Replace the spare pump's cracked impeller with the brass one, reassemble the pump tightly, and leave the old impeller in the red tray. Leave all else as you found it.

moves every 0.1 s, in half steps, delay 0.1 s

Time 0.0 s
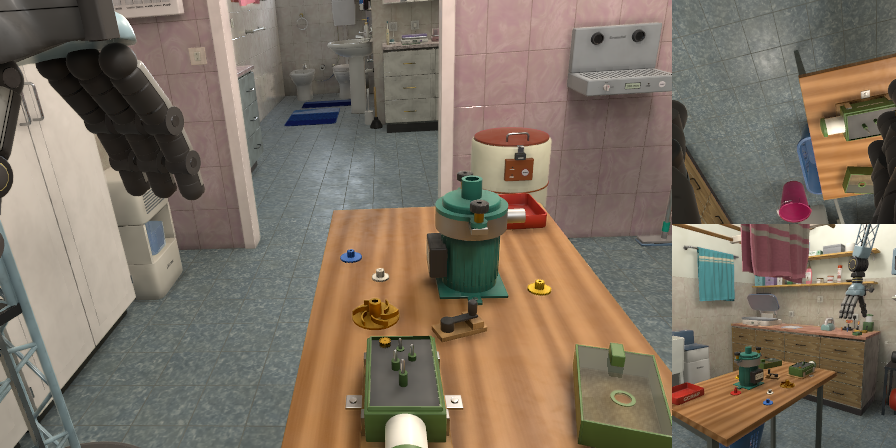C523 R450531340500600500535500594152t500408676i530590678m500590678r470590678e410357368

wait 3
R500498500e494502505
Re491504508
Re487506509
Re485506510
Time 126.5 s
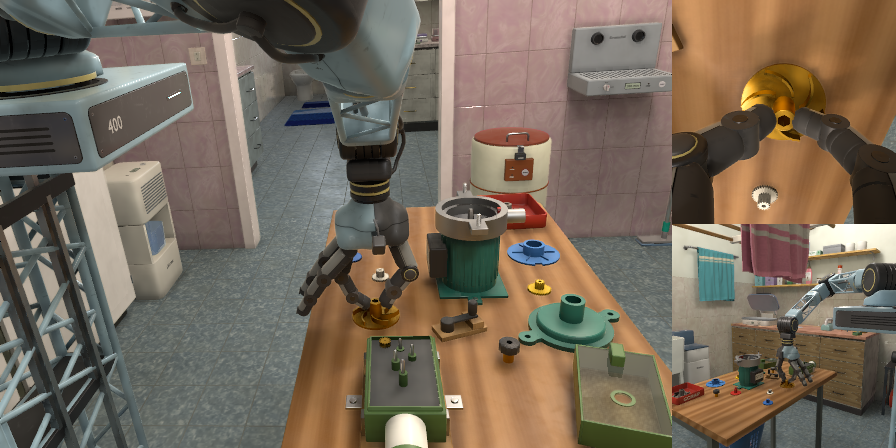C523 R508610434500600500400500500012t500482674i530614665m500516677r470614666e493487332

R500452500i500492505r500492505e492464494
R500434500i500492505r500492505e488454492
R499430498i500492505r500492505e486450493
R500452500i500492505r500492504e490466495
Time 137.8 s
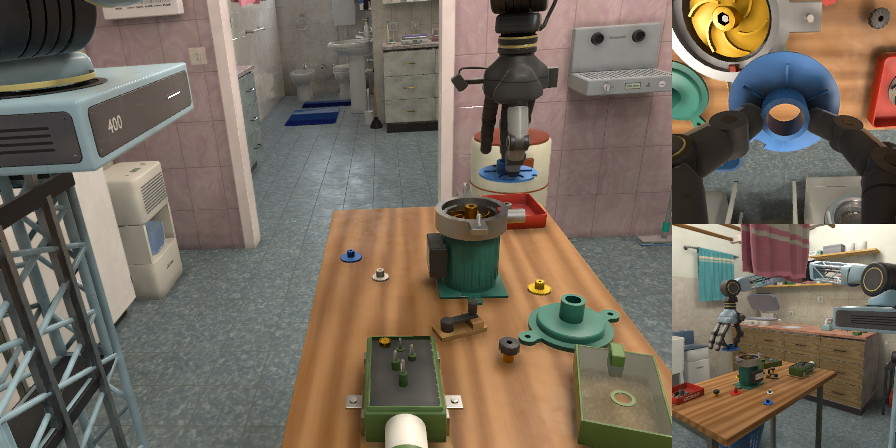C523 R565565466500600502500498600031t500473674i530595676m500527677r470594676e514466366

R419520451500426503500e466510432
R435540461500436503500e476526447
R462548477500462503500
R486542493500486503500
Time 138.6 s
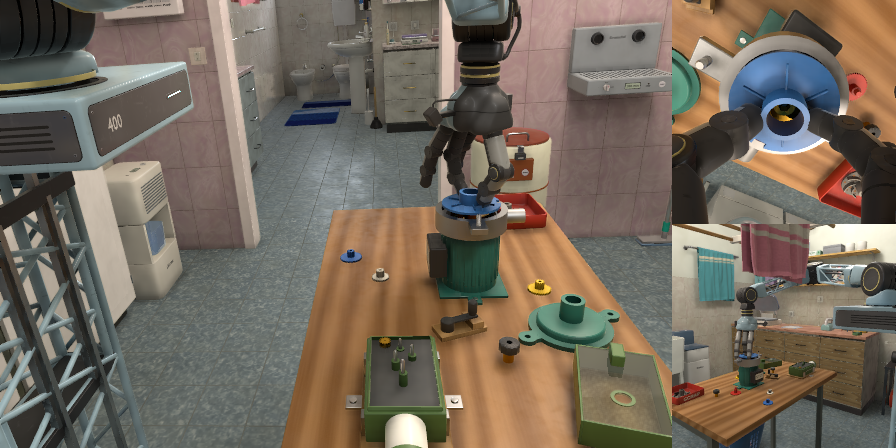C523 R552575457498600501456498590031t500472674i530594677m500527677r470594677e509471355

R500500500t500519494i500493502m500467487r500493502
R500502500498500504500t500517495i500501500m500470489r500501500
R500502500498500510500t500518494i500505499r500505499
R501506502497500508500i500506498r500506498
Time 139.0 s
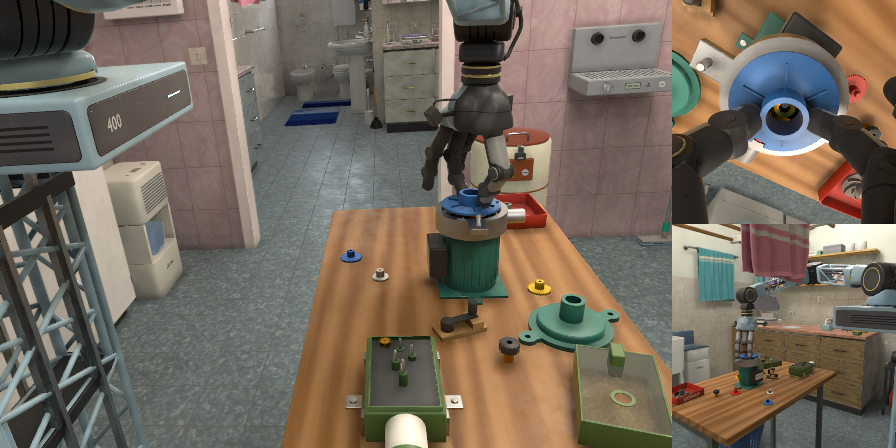C523 R552575457495600500456497590032t500471675i530589678m500527677r470589679e510472356

R503508500497500505500
R503506500i500503499r500503499
R504502502502500499500
R501504502503500495500e494510487
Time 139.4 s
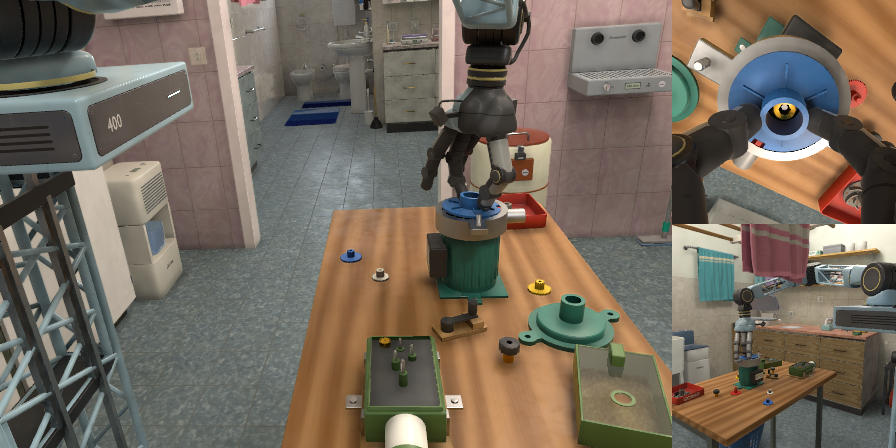C523 R552576458493600499456497590032t500471675i530594677m500527677r470594677e511473358

R497506497505500490500
R495510497505500490500
R496510498502500493500
R497510500
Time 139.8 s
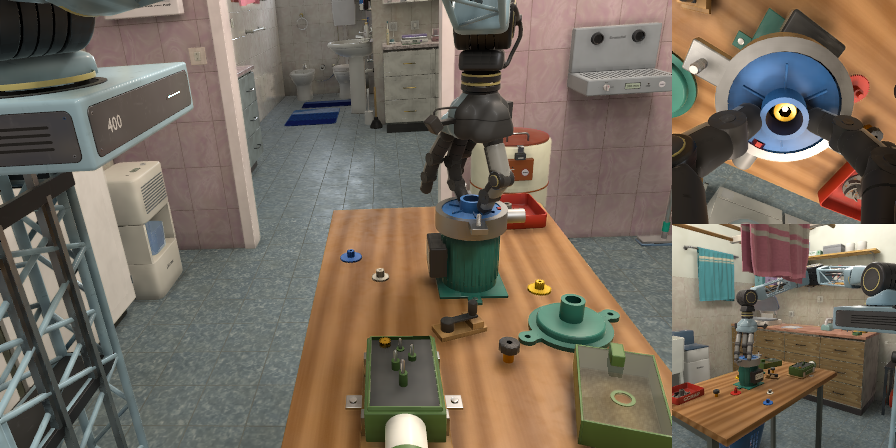C523 R552578457499600502456498590032t500471675i530594677m500527677r470594677e509474355

R500508500502500499500
hold
Rt500521493i500500499m500467486r500501499
Rr500500499
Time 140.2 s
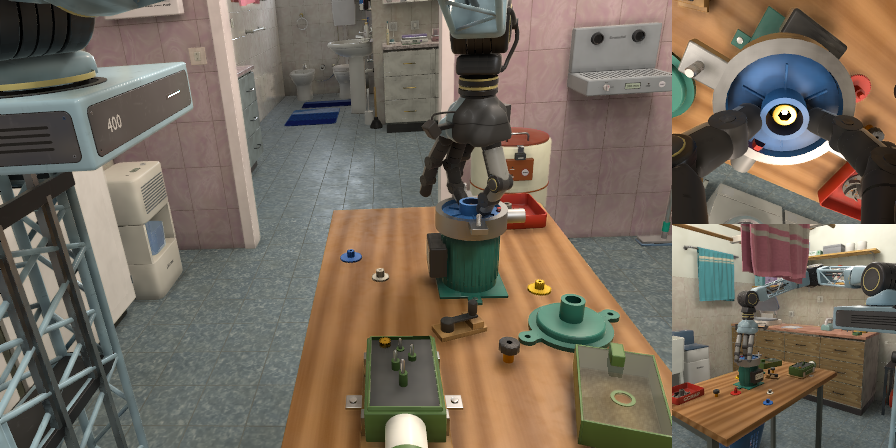C523 R552579457500600503456497590032t500471675i530594677m500527677r470594677e509474354

Rt500523492m500464484
Rt500519494m500470488
Rt500506498m500489497
R500502500500502500500t500499500i500500501m500500501r500500501
Rm500501500
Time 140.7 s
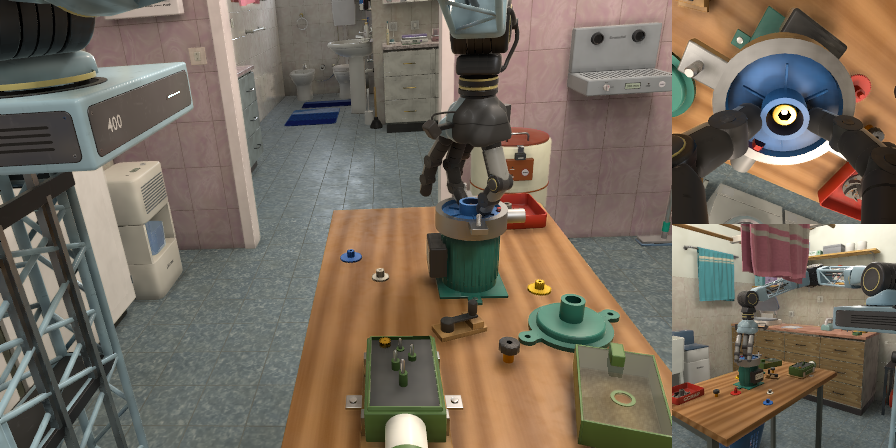C523 R552579457500600503456497590033t500471675i530594676m500527678r470594676e509474354

R499502498500500500500t500499500
Rt500499500m500500499
Rt500497500i500499500m500502499
R500500500t500494500i500510495m500505499r500510495
R500494500t500492501i500520489m500506500r500517491
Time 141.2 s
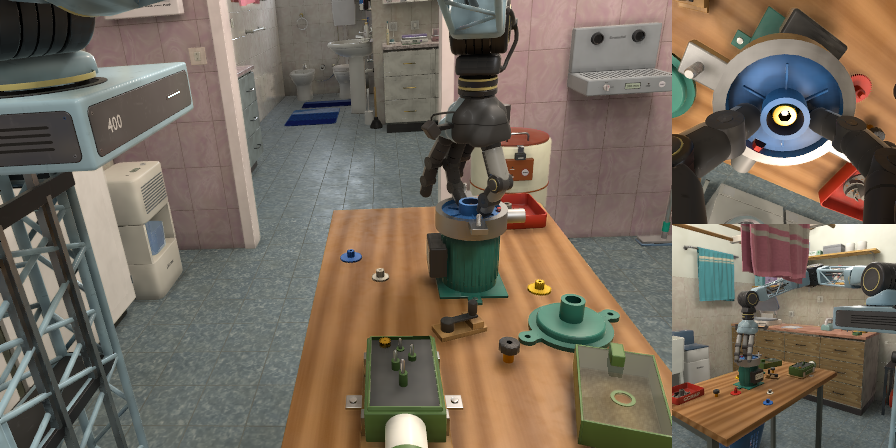C523 R552579457500600503456498590039t500468675i530595676m500531677r470595676e509474354

R500466500t500492501i500521487m500504501r500517490e496484498
R503438495500504500500t500497501i500519487m500501501r500516490e490468495
R524440466500530500500i500512490r500513490e479464479
R546464434498558501500t500501500i500509493r500512490e474472470
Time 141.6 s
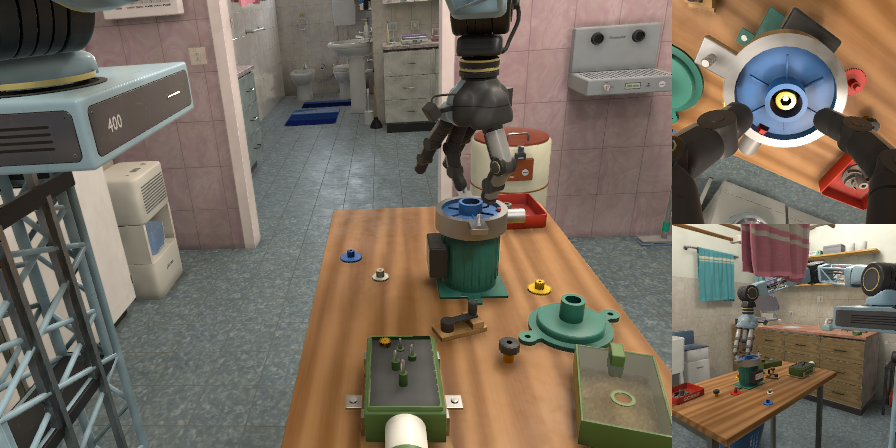C523 R552571456500600503459498591049t500462676i530617663m500535678r470615665e508470354

R562492415498572501500i500505496r500505496e475488468
R564514411498574501500t500501500i500503497r500503497e478504469
R564530411497574500500i500501499r500503497e484510475
R561540411497574500500r500505496e487514479
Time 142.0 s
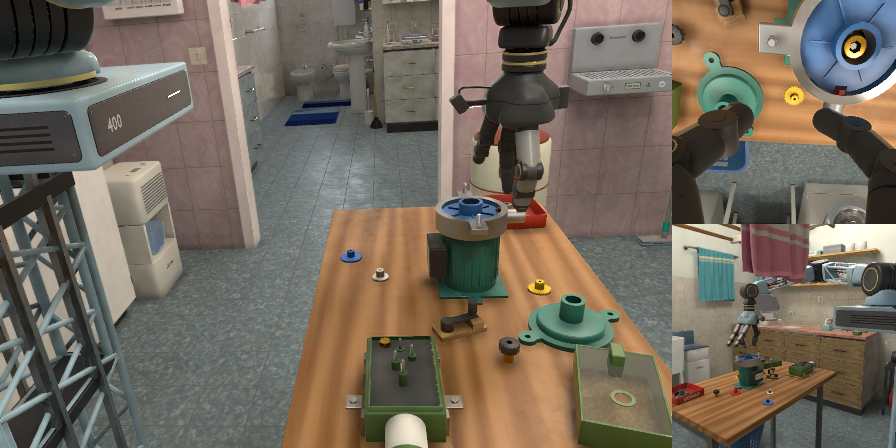C523 R566570439500600502511498599048t500463676i530623658m500534678r470618663e503467347

R557548416497572500500r500509492e493520485
R553560423497572500500i500504496e499532490
R543576439499566498500r500505496e505542496
R530590458499556498500r500503497e510552502
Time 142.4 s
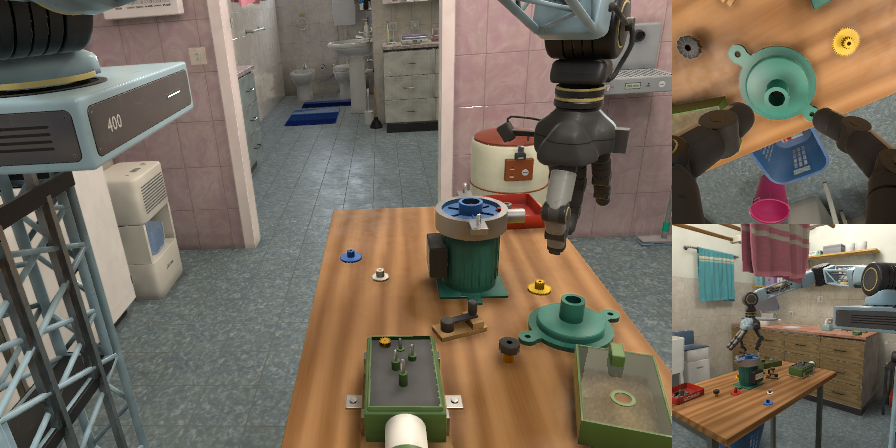C523 R579584420500600500566500575048t500463676i530622660m500534678r470623659e502475344

R514592480499534498500i500505496
R505580496r500501499
R500548503i500503497
R497518503
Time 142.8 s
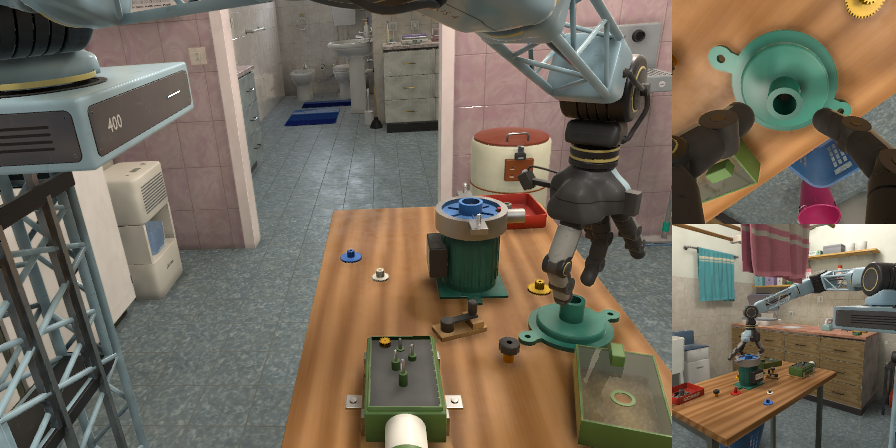C523 R581600417499600500577501564048t500463676i530625656m500534678r470625657e504484345

hold
hold
R500508500t500502500m500498500e497510497
R500518500t500505499i500498502m500492498r500498502e502520499
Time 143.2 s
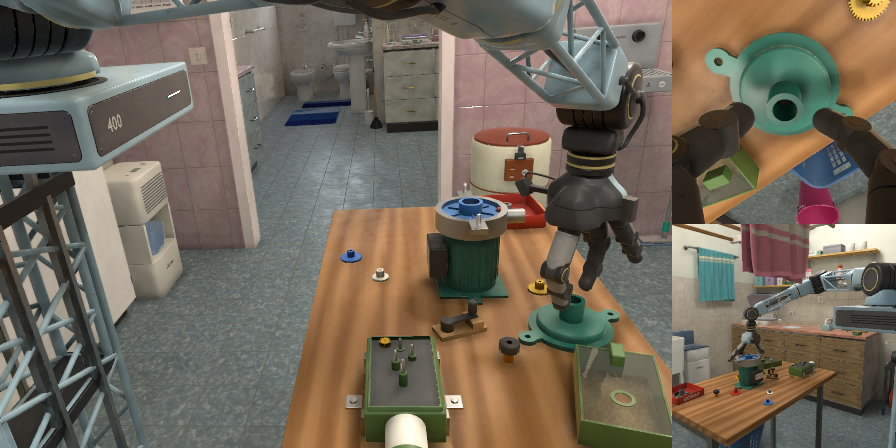C523 R581600417500600500576500564048t500463676i530625656m500534678r470625657e504483345

R500528500t500501500i500500501m500499500r500499500
R501530502
R498528501t500499500r500500499
R502514499r500505496
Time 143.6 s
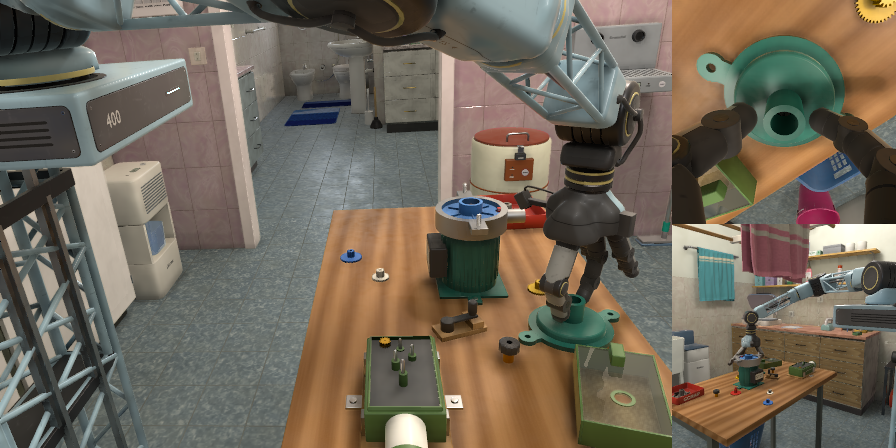C523 R581607417500600500576500565044t500465676i530624658m500532678r470620661e505488346

Ri500501499r500505496
hold
R498500501
hold
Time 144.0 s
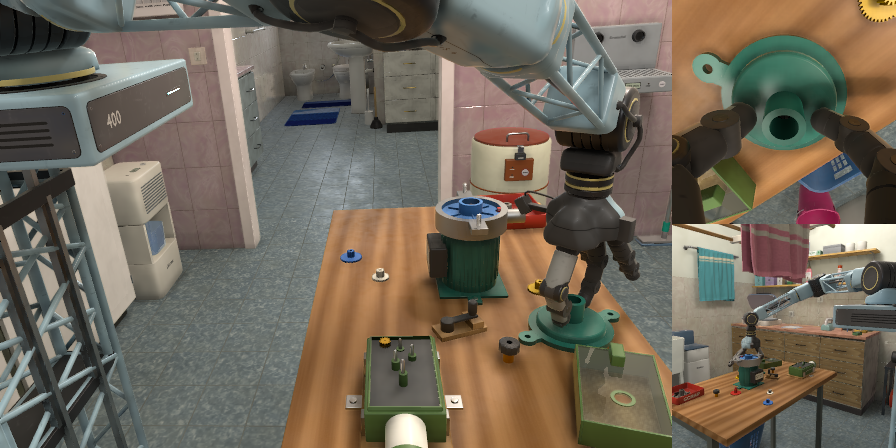C523 R581607417500600500576500565044t500465676i530623658m500533678r470624657e505488346

Rt500501500m500498500
Rt500505500m500495500
Rt500508500m500491500
Rt500511500m500489500
Rt500504499i500501499m500493498
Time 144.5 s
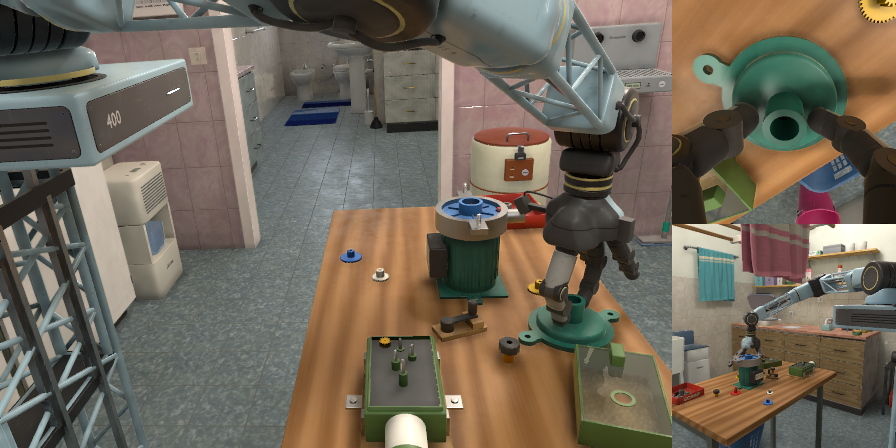C523 R581607417500600500576500565034t500470676i530623658m500527678r470625657e505488346

Rt500517494i500498502m500474489r500497503
Rt500530486i500495504m500455474r500494505
Rt500540478i500492506m500445462r500492506
R500494500t500539479i500491507m500446463r500492506
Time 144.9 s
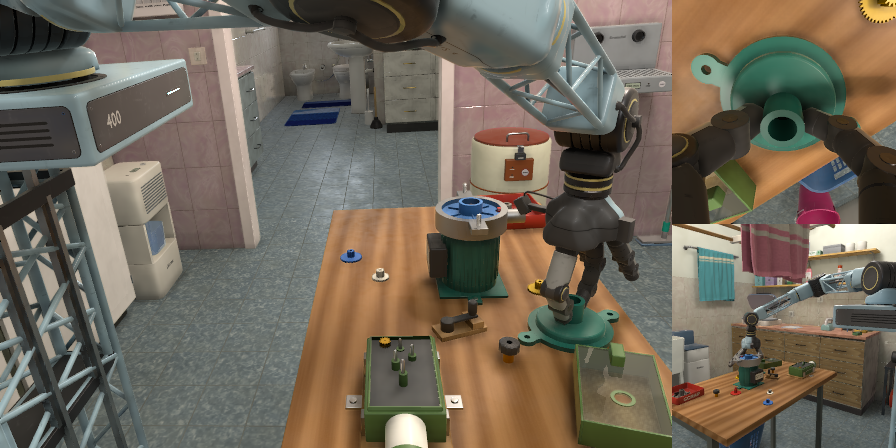C523 R581608417500600500576500565025t500474675i530621661m500522677r470622659e505488346

R500474500t500539479i500494505m500445463r500492506
R500452500i500497502r500492505
R500436500t500538480r500492505e493466492
R500434500r500492505e492470491
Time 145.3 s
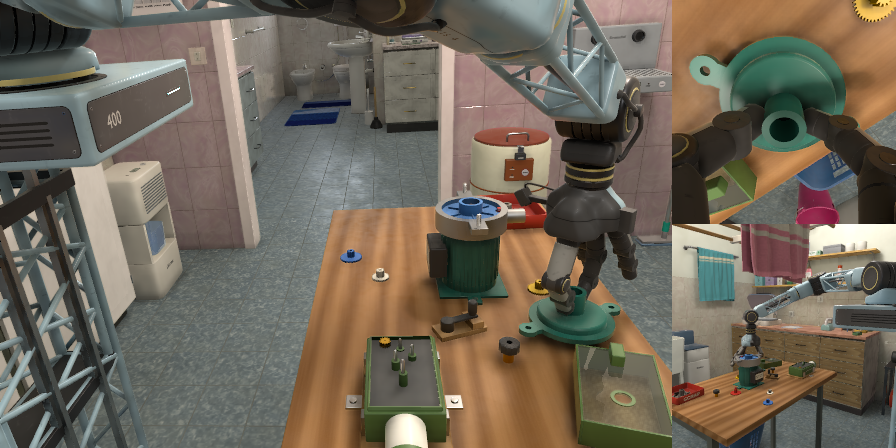C523 R581603417500600500576500565024t500475674i530609669m500522676r470612667e504485346

R500458500i500497502r500492505e492476494
R500484500i500496502r500492505
Rr500491504
hold
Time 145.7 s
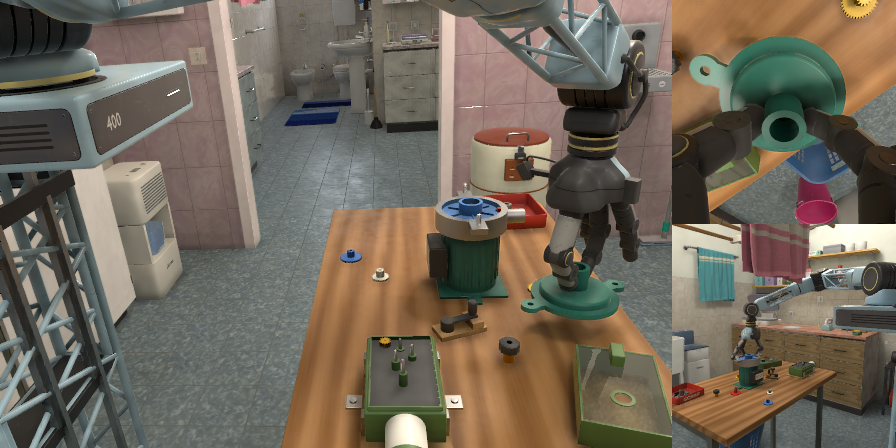C523 R581594417500600500576500565024t500475674i530607671m500522676r470603673e503480344

R499494498501498502500i500496502r500495502
R497464503500484500500i500495503r500497501
R494428508500468500500e492462494
R484400521502454499500e487452490
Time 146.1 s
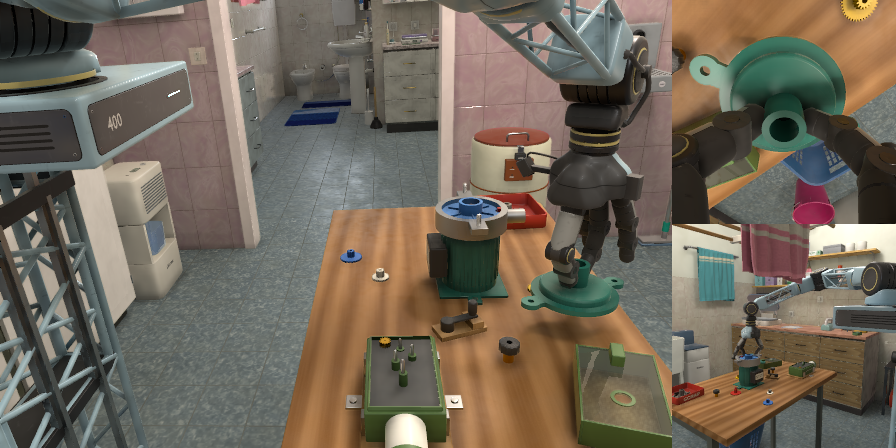C523 R581589418500600500571500571024t500475674i530601674m500522676r470595676e502475344

R476396534502448499500e486444496
R464402550500444500500e490444503
R454410566501444502500e495456507
R446428578501444502500e503462516
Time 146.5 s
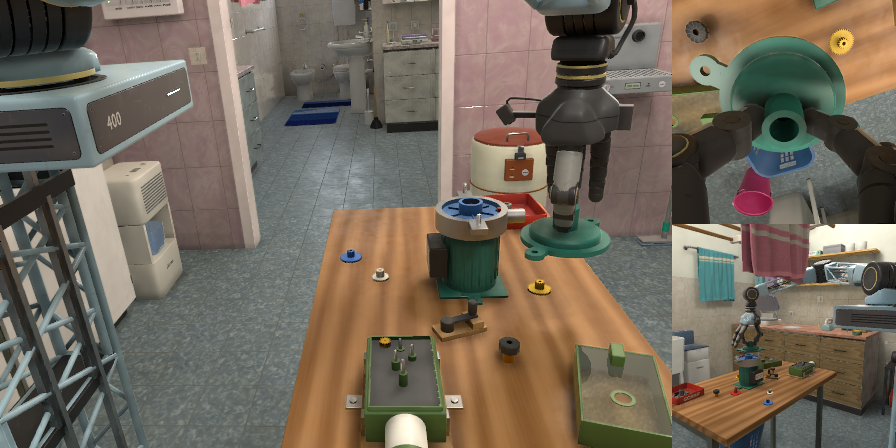C523 R574567426501600501538499592024t500475674i530600675m500522676r470594676e499464343

R440444583501444502500e510470523
R433462591501446502500e515482527
R432478593501446502500e522494531
R438506587501446502500e527512532
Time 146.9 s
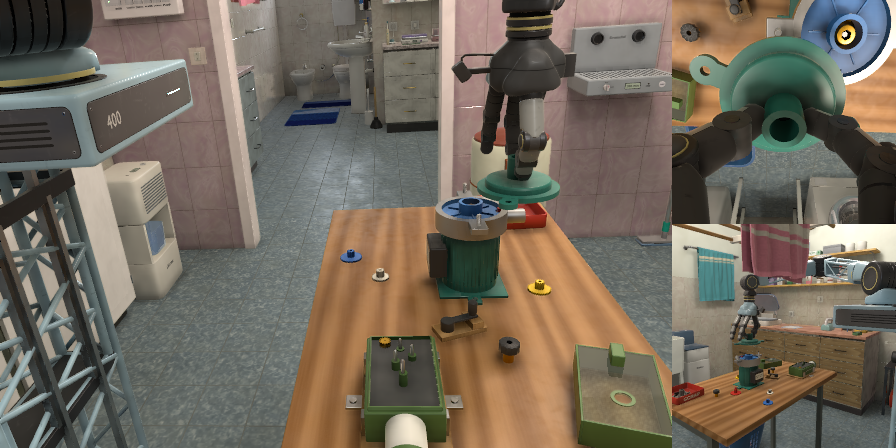C523 R562557442500600501503498600024t500475674i530600675m500522676r470594676e501460347

R446530575501452502500e529524531
R468542546501470502500e522526523
R487540516501488502500e512526508
R497524500
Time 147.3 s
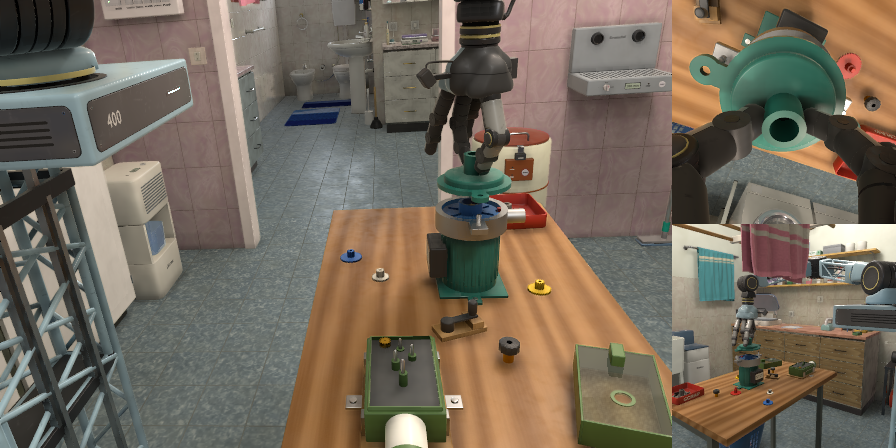C523 R551562457500600502470498595024t500475674i530600675m500522676r470594676e506463354

R500508497
hold
hold
R502500499
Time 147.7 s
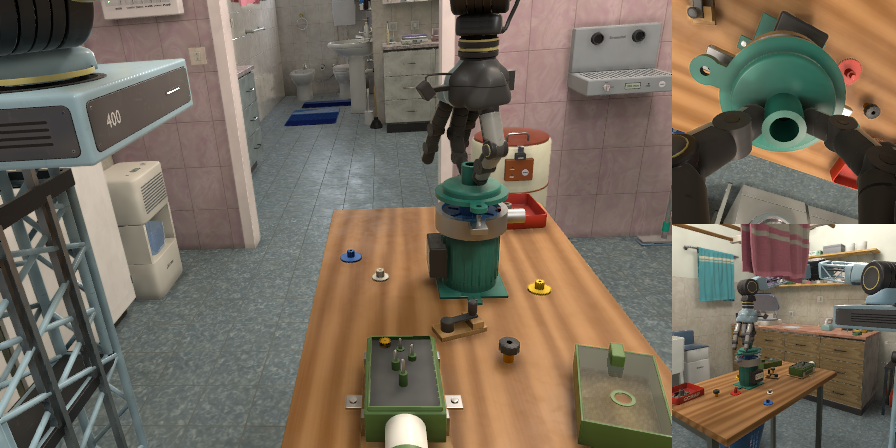C523 R551565457499600502469498595024t500475674i530600675m500522676r470594676e507465354

R503502500502500499500
R501504502
R500506500
R497508500
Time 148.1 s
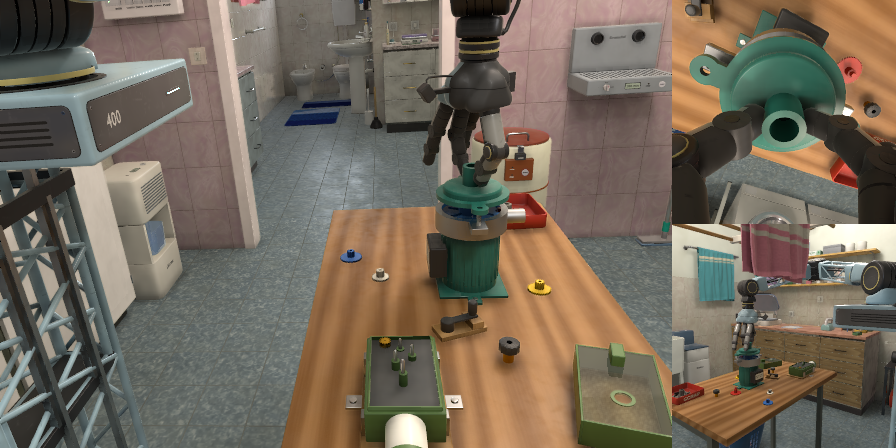C523 R551566457499600503469497595024t500475674i530600675m500522676r470594676e507466353

R498510501
R500516500
R500520500
R500518500e503514500
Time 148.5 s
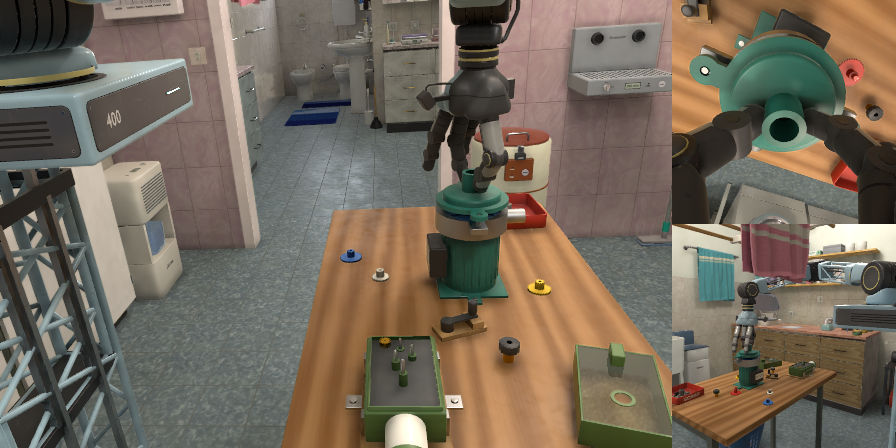C523 R551569457499600503469497595024t500475674i530600675m500522676r470594676e507467354

R500512500e502514499
R499506498
hold
hold
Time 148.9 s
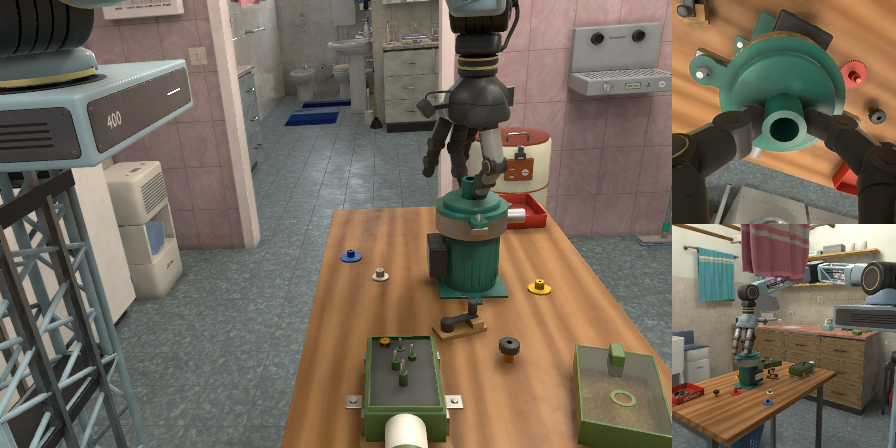C523 R551572457500600503469497595023t500475674i530600675m500522676r470594676e508469354

hold
Rt500520492m500468486
R500500500500502500500t500499500m500499500
Rm500500501
R500502500500500500500m500500499
R502502499500498500500t500500499m500500499
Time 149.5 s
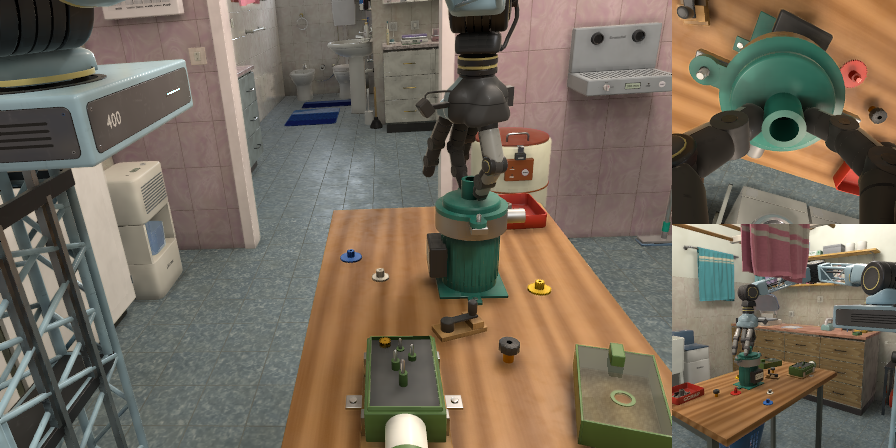C523 R551571457500600503469497595028t500473674i530600675m500524678r470594676e508469354

R500500500t500499500i500502499m500500499r500502499
Rt500496500i500503498m500503500r500504498
R500492500m500503500
R500462500
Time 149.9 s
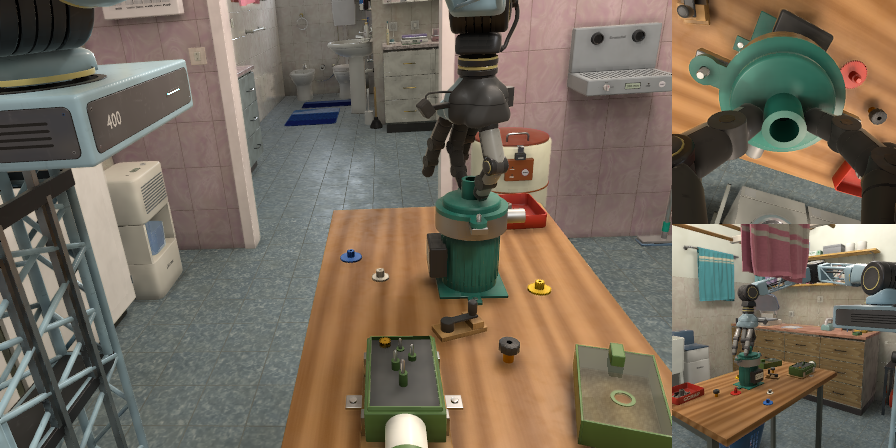C523 R551571457499600503469497595033t500471674i530602674m500527677r470597675e508469354

R501430504500498500500t500498501i500510494m500502501r500511494e492462499
R504430536500484500500i500516490m500502501r500518490e509472526
R509458569497470500500i500516489m500502501e531490555
R514510593497464500500t500499501i500512491r500516489e550516583
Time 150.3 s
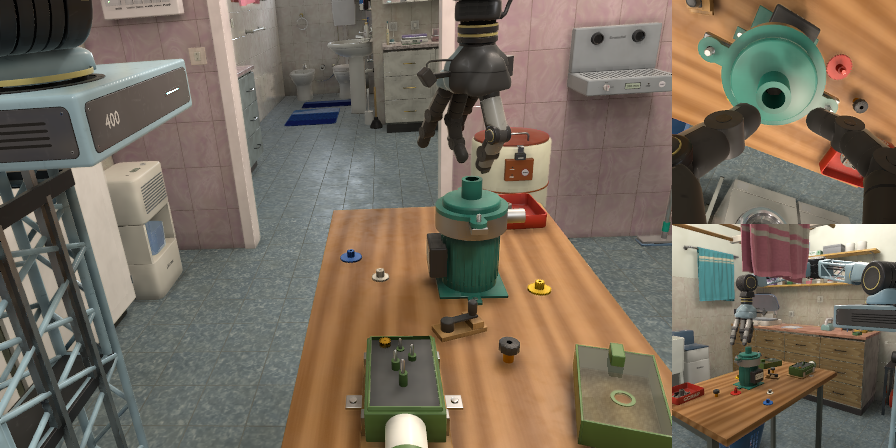C523 R552559464500600502458498591037t500468675i530615665m500529678r470612666e510463359

R512552600497462500500i500508493m500501500r500511492e554540588
R511576596499462498500i500506495m500501500r500509493e552554592
R510584592499464498500e546556590
R509588587499472498500i500504496e539558588
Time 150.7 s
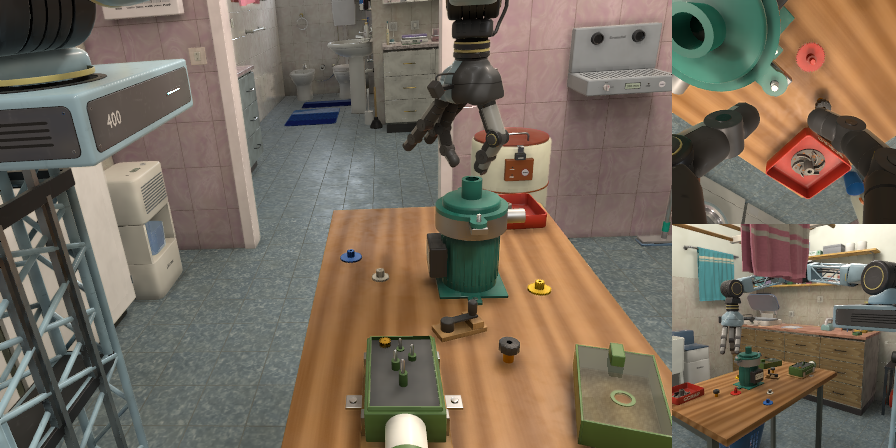C523 R555570482499600500437499578039t500468676i530622660m500530678r470623658e518470374

R509592584500480497500i500502498r500501499e532562583
R510596579e526570580
R510598573i500503497
R507594557
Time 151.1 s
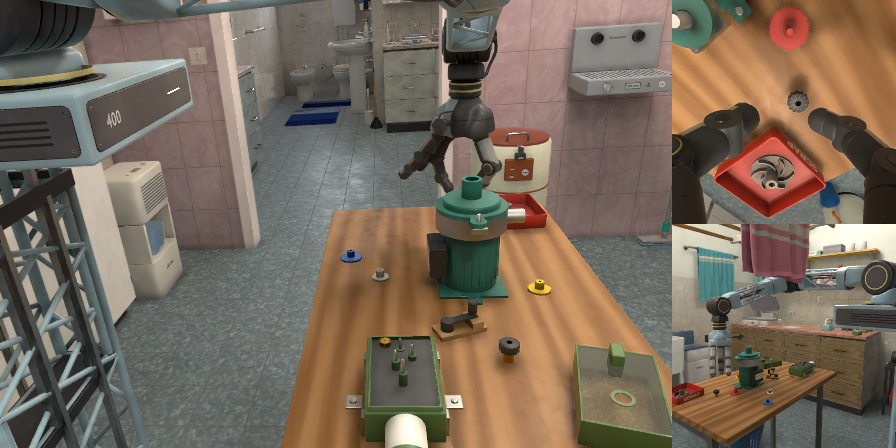C523 R557592502499600500428500570039t500468676i530622659m500530678r470624657e526487397

R503582537e508558546
R502548517
R500518503
hold
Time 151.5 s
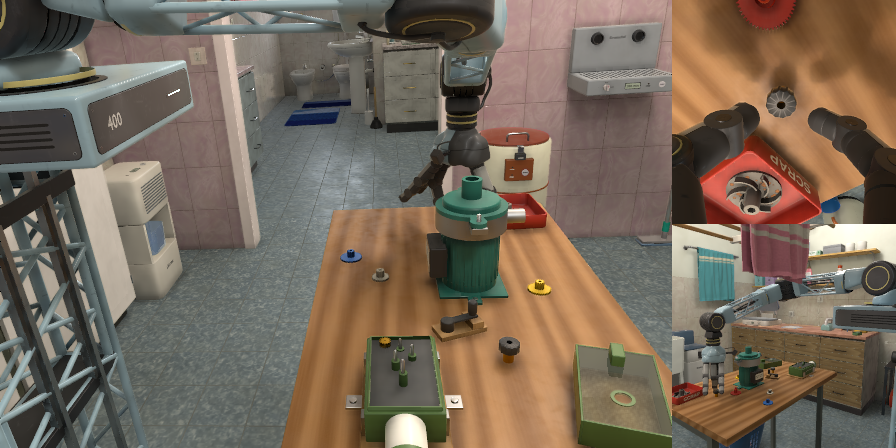C523 R557604507500600500428500570039t500468676i530622659m500530678r470624657e527495403

hold
R500512497
R499520496
R499528496
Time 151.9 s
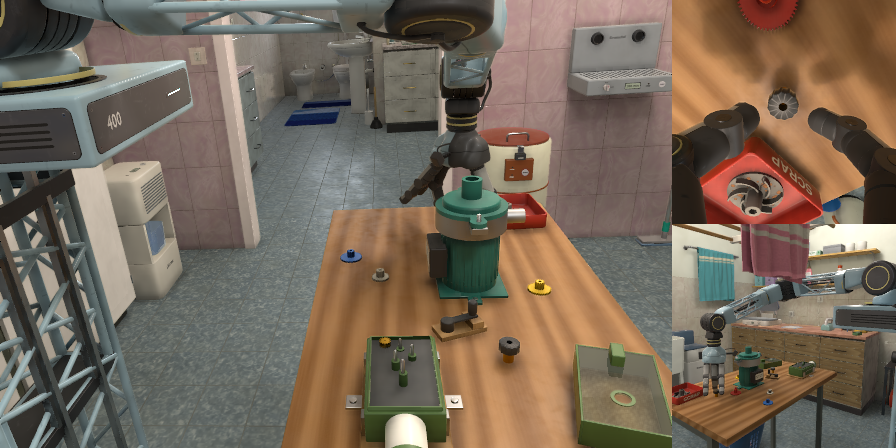C523 R557606507500600500428500570039t500468676i530622659m500530678r470625657e527495403

R500530500
R500526500e500522506
R500516500
hold
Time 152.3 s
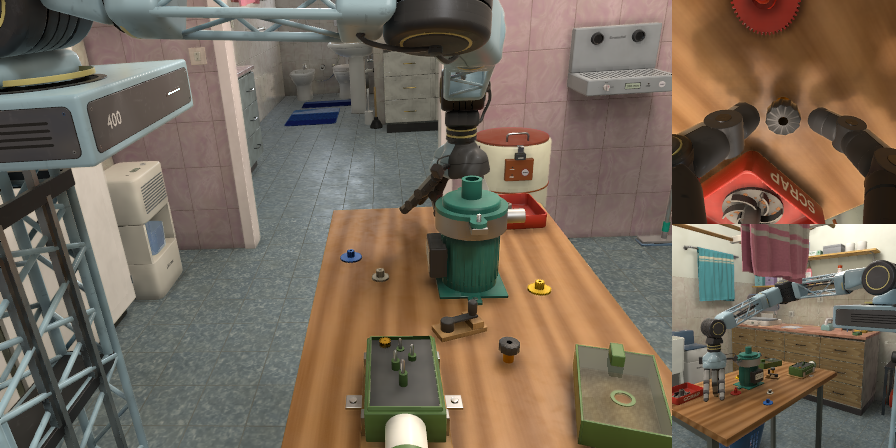C523 R557611507500600500428500570039t500468676i530622659m500530678r470625657e527499404

hold
hold
Rt500510500i500504496m500488500r500502498
hold
hold
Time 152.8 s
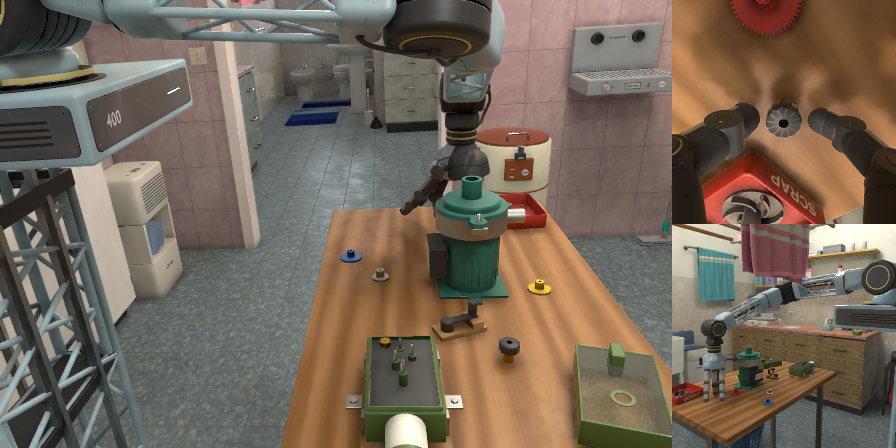C523 R557611507500600500428500570037t500469676i530622659m500529678r470625657e527499404

hold
Rt500506500m500493499
Rt500508499m500490498
Rt500510499m500486497
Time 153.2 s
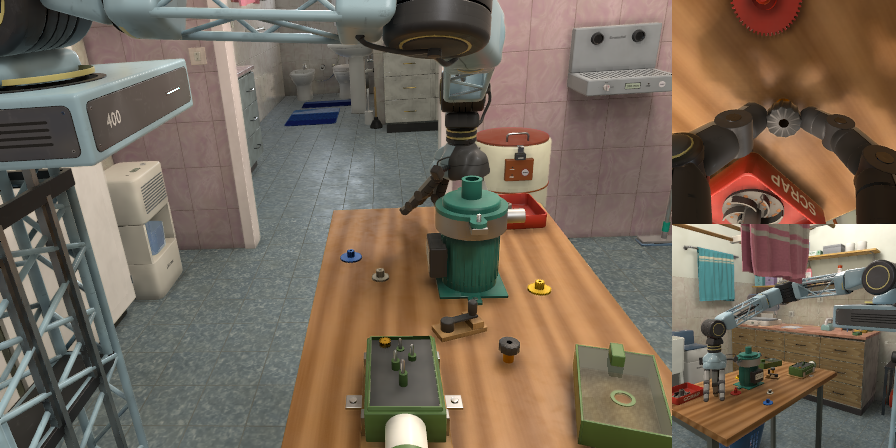C523 R557611507500600500428500570023t500476677i530622659m500522679r470626655e527499404

Rt500511497m500484495
Rt500511496m500481493
Rt500512494m500479491
hold
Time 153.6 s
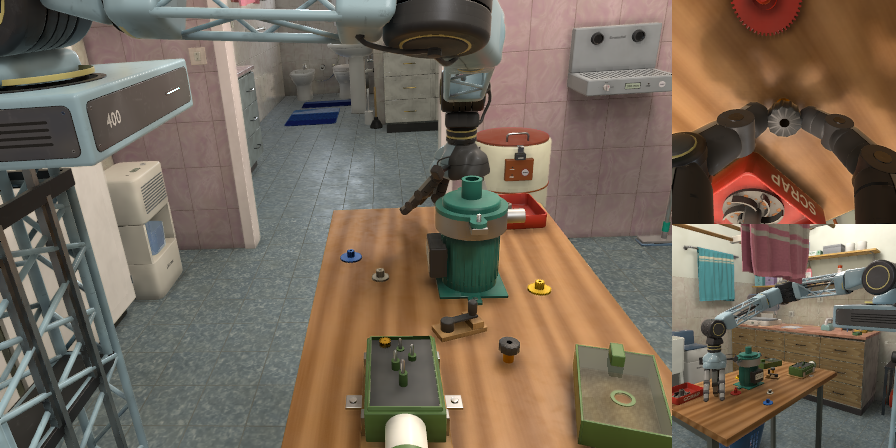C523 R557611507500600500428500570022t500476677i530622659m500521679r470626655e527499404

hold
R500478500t500501500m500497499e500490494
R500452500t500503500m500495498e501478492
R502434499t500504500m500493497e501464489
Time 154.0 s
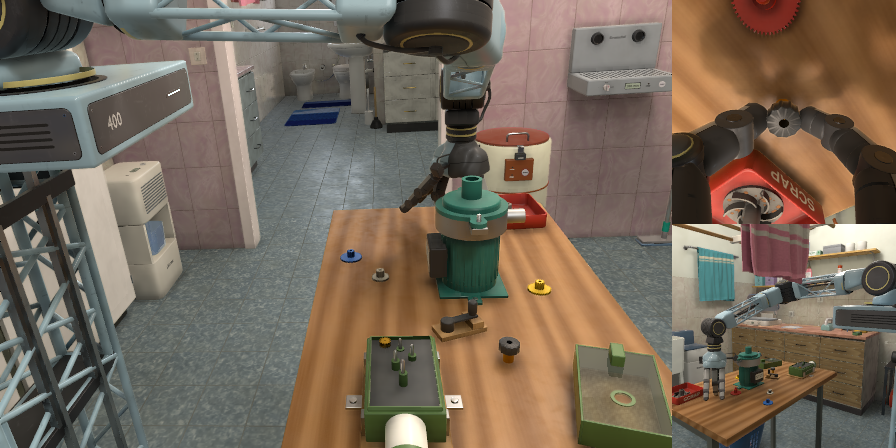C523 R557608507500600500428500570023t500475676i530622659m500522679r470626655e527498403

R500432500t500506499m500490496e502460490
R497460500t500509498m500487495
Rt500510496m500485494
R500502500
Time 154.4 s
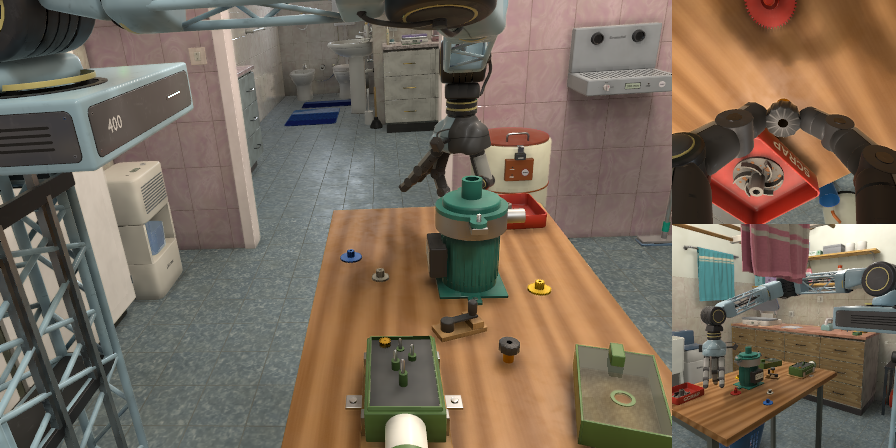C523 R557597507500600500428500570022t500475677i530622659m500521678r470626655e527491401

hold
Rt500502499m500497499
Rt500503499m500494499
R500490497500488500500t500505499m500492499
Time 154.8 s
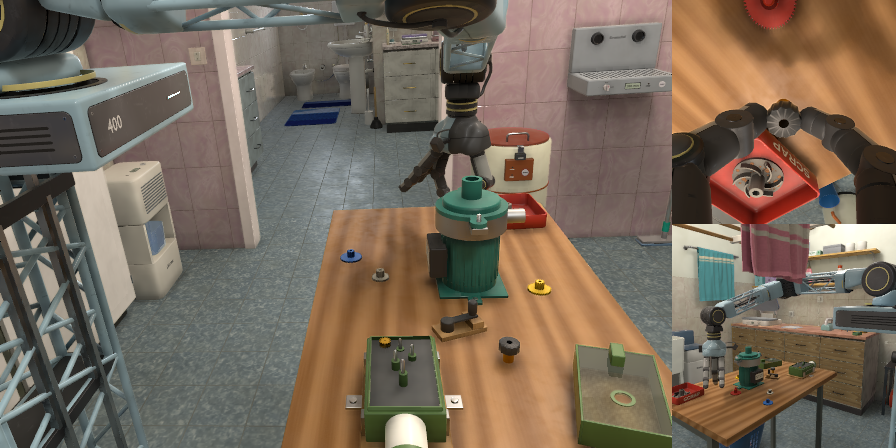C523 R557597507500600500428500570023t500475676i530622659m500522679r470626655e527491401

R499470490500468500500t500507498m500488498
R497452481500448500500t500508498m500485497e496476477
R495444473500436500500t500510497m500483494e493470467
R493446464500430500500e492470462
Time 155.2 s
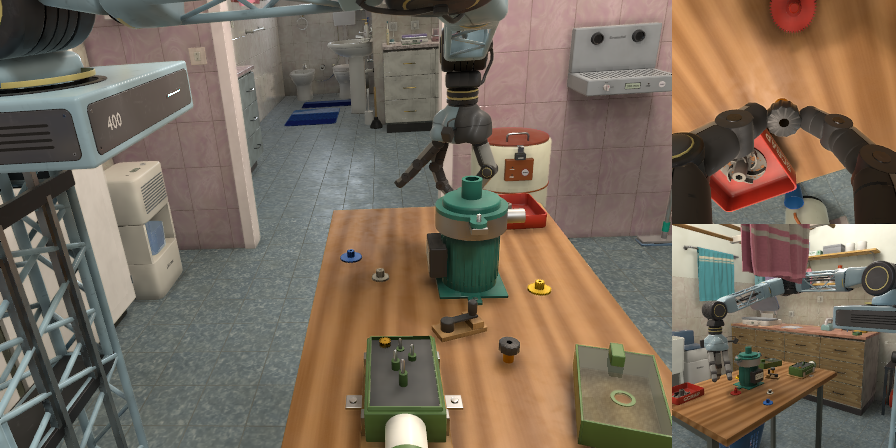C523 R557590504500600500412500547022t500476676i530622659m500521680r470626655e527488398

R493444461500430500500e488468455
R495444457500430500500t500502500m500497498e488468458
R493450456498430501500t500504499m500496496e485470455
R493450456498430501500t500506498m500494495e484470453
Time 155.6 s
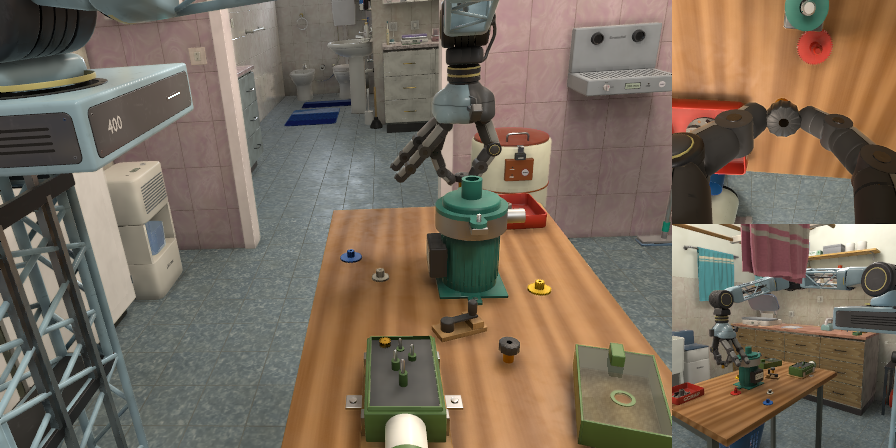C523 R555578495501600500400501496023t500475677i530622659m500522680r470626655e524481389

R492452454498430501500t500508498m500492495e482476452
R492454451500430500500t500510497m500488495e480476449
R491458450500432500500t500511496m500485496e480480452
R491468450498436501500e480488452
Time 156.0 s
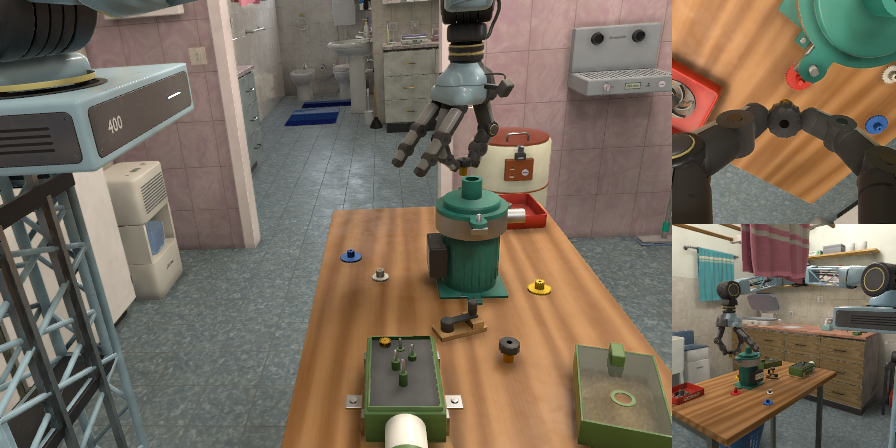C523 R554567484501600500419501441022t500477676i530622659m500522677r470626655e519474375

R491484452498440501500e482498457
R494504466500454500500
R497518484500474500500
R499520496498490501500t500500501m500493499
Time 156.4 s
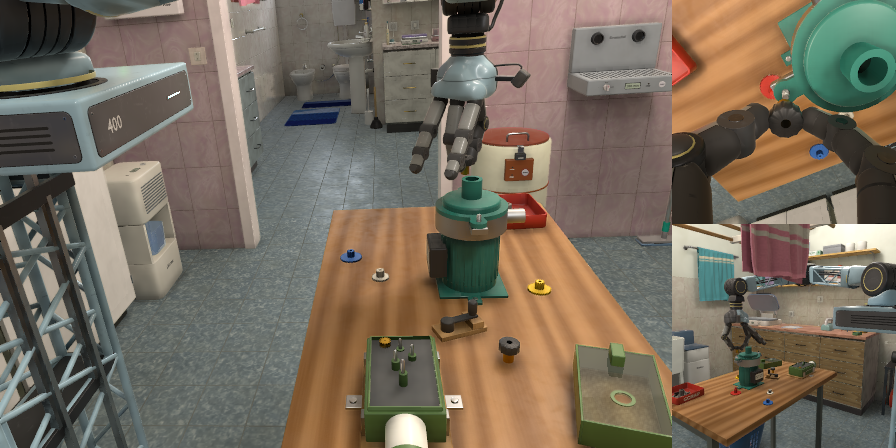C523 R552567476501600500444501417022t500477676i530622659m500523678r470626655e516474368

R500512500m500489499
Rm500485498
Rt500502499m500483496
Rt500506497m500482494
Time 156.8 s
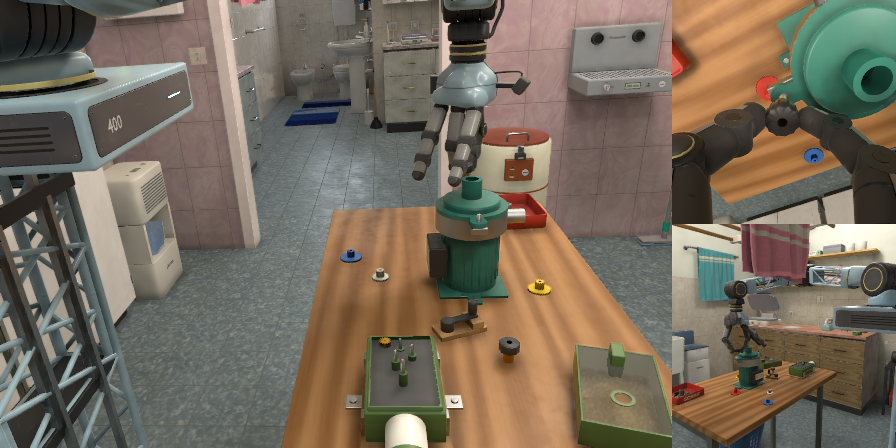C523 R552569476500600500445500417023t500473678i530622659m500519680r470626655e517475369

R500502500t500510495m500483492
R500504500
R499508498
R499512498t500508499m500502499
